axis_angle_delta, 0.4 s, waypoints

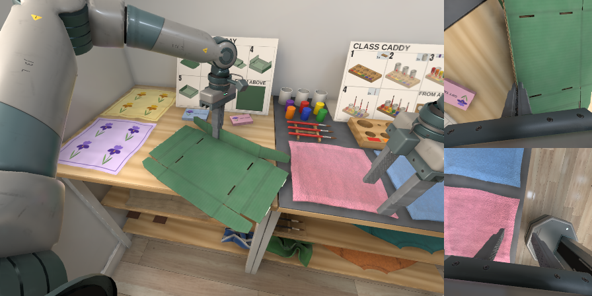R 472 -211 97, -1 0 -100, -99 -16 1, 70. L 619 224 39, -10 3 -99, -96 27 10, 2. Base. Head 20 42. Camera 134 28 445, 70 25 -67, 34 -94 0

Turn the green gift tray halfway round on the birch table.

right position: 0.0 0.1 0.0; rotation: -0.99 0.15 0.01 0.1
left position: 0.0 1.3 -1.7; rotation: -0.05 -0.22 0.97 7.7; gripper: 0.0
head: 0.0 -0.1
